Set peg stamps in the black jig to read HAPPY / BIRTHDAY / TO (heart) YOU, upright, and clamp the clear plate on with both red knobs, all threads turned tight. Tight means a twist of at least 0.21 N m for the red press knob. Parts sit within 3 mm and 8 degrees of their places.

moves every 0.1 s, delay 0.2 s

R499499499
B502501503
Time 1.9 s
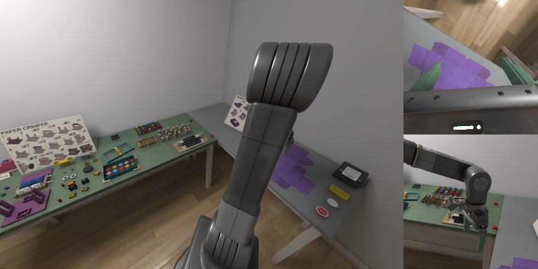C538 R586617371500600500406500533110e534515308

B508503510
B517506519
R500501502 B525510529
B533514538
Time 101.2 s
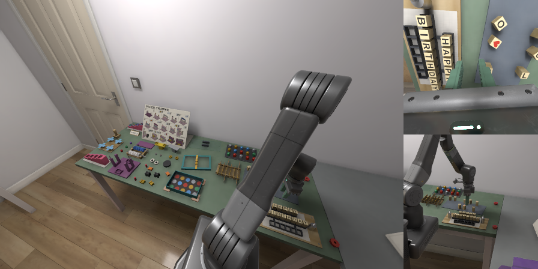C538 R604668344500600499518501598027e563529323

R474499549500493500500
R475499549501493500500
R474500549501494501500
R474500549501494501500
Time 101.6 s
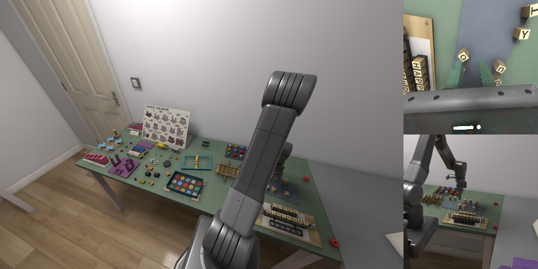C538 R593668366501600499508501600027e554531333

R475501547501493500500
R477503544501493500500
R483511531
R491518517500498500500
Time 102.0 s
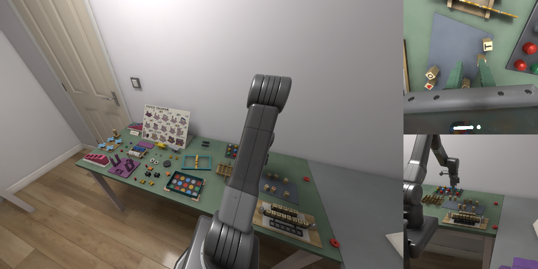C538 R582668388500600500497500600027e547535343

R497515506
R499508501
hold
hold
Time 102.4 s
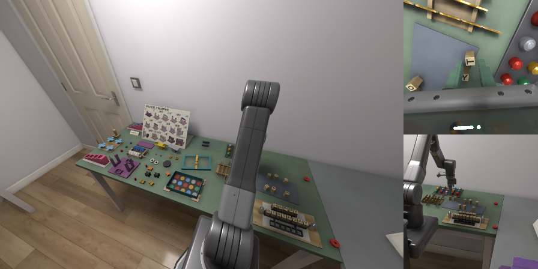C538 R579675395500600499495501600027e545541350

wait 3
R500500498
hold
hold
R500499499
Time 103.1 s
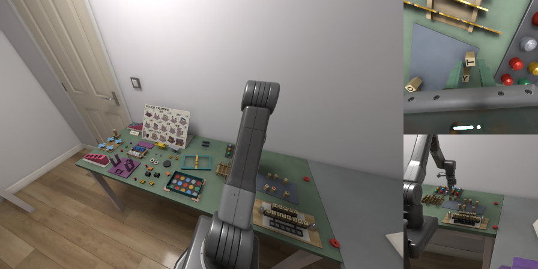C538 R579675394500600500495500600027e545541351

hold
R500500499
R500502499
R500506499
R499511499
R499514499
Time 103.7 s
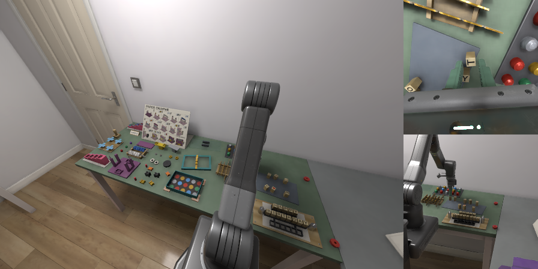C538 R579676394500600500495500600027e546542351

R500510500
R500505500501500500473
R500502499
hold
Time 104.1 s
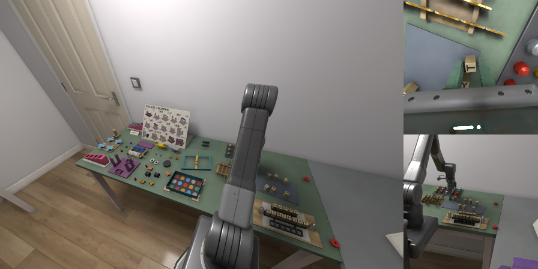C538 R579681394500600500495500600027e547545354

hold
hold
hold
R499497499
R499489499
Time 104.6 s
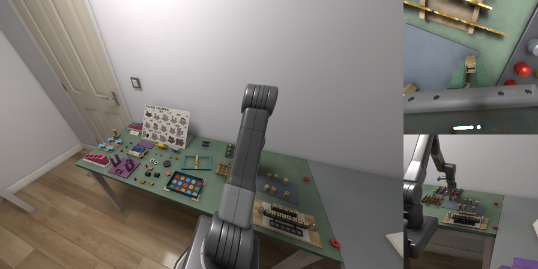C538 R579681394500600500495500600017e547545354

R499479499
R500466497
R501458492499499500500
R502466478499492500500
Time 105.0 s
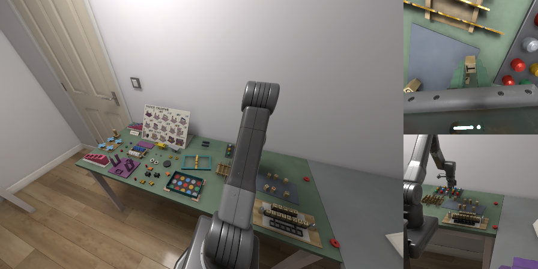C538 R579675394500600500495500600017e546542351

R502481464500482500500
R503493459500470500500
R503498460500461500500
R503500462499457500500
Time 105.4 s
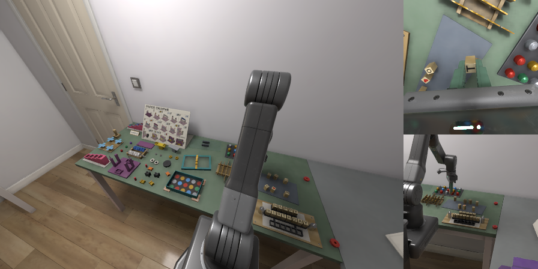C538 R580663383500600501475500597017e544532340

R502499462499455500500
R502499462500455500500
R503499462500456500500
R503499462500456500500
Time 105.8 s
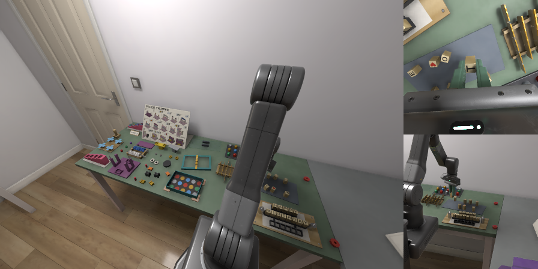C538 R581663366500600500421500561017e545527331

R502500462500455500500
R502500462499455500500
R503499463499456499500
R503499463500456499500
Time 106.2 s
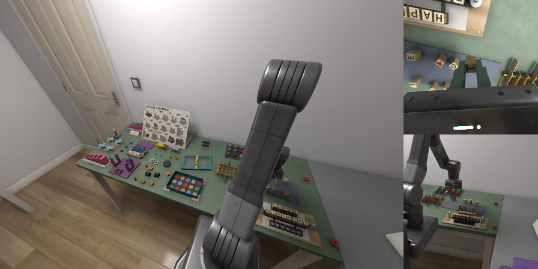C538 R583663350499600500400499499017e546524324

R502500462500455500500
R502500463500455500500
R502500462500456500500
R503501459499461500500
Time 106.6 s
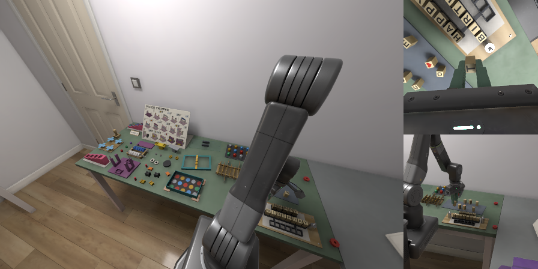C538 R584663334500600500423500436017e548521316

R503504458499469499500
R502512469500482499500
R501518483
R500515493
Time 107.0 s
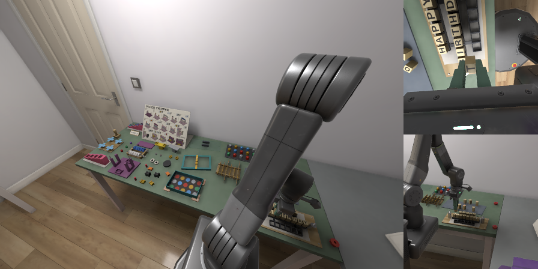C537 R586664317500600500465500406017e551520309

R500508498
hold
R499500500500500500500
hold
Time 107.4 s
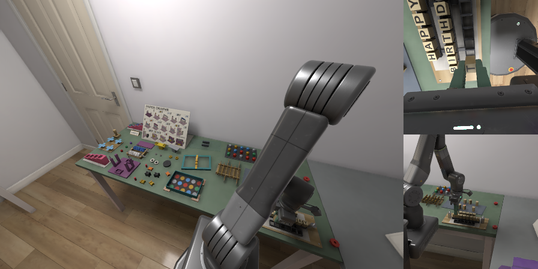C538 R586670314500600500467500406017e558523312

hold
hold
hold
R499500501
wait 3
R499508500
R498516500500499500500
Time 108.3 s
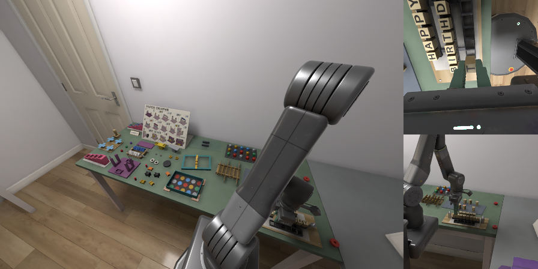C538 R586670314500600500467500406017e558523312

R498518500
R499517500
R499515499
R499512499500500500510
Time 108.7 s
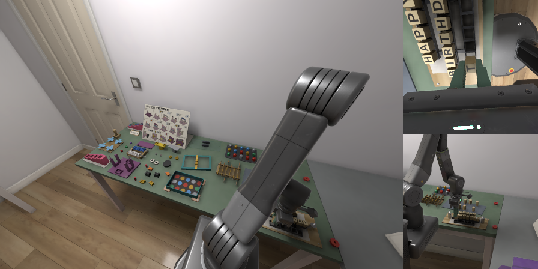C538 R585675314500600500468500405017e563527317

R499506500
R499502500
hold
R499498499
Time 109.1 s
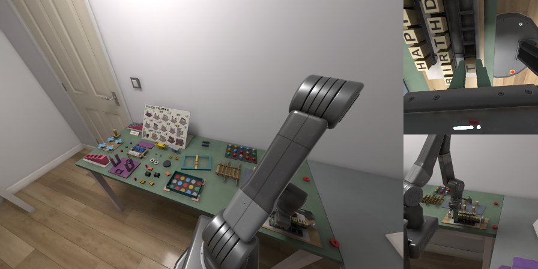C538 R585681314500600500468500405017e568531321

R499489500
R500480501
R500472506500498500500
R502470514500495500500
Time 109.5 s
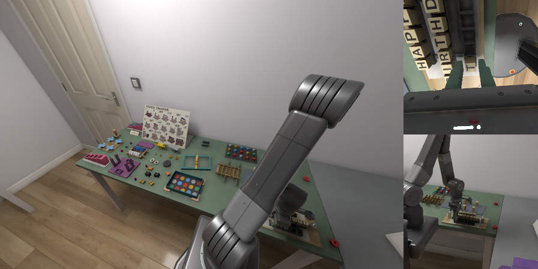C538 R585679314500600500468500405027e566530320

R504479525500490500500
R506492533500485500500
R507499536500482500500
R507500536500482500500
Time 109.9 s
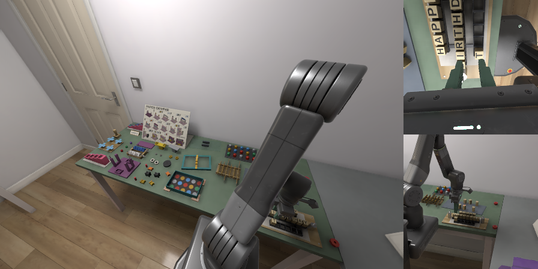C537 R587668320500600500476500403027e556523314

R506499536501482500500
R506499536501482500500
R506500536500482500500
R507500536500482500500
